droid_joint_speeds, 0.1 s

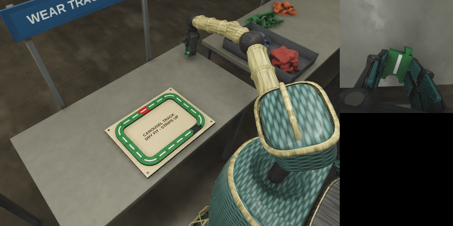R joints 110 44 33 45 -49 -73 -78, 894 -704 66, 0 -1 -100, 91 -42 0, 43. Torso joints 635. Base. Camera 83 425 1090, 42 -47 -78, -75 -67 0

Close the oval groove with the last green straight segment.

[0.56, 0.19, -0.35, 1.02, -0.13, 0.26, 1.63, 0.70, -0.002, 0.000, 0.000, 0.00]
